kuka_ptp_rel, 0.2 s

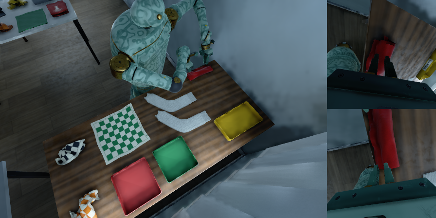R joints 86 -17 -101 97 -153 94 26, 315 201 71, 24 26 -94, 89 -44 10, 15. L joints 86 91 -101 133 77 -57 -50, 392 347 69, 35 -17 -92, 83 -39 39, 17. Torso joints 258. Base. Camera 587 -554 1005, -24 35 -91, 83 56 0

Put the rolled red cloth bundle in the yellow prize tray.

R: PTP_REL {A1 0.81, A2 2.07, A3 2.37, A4 2.01, A5 1.29, A6 -0.61, A7 -0.77}
L: PTP_REL {A1 2.39, A2 -1.82, A3 3.08, A4 -0.36, A5 9.15, A6 -9.29, A7 1.43}
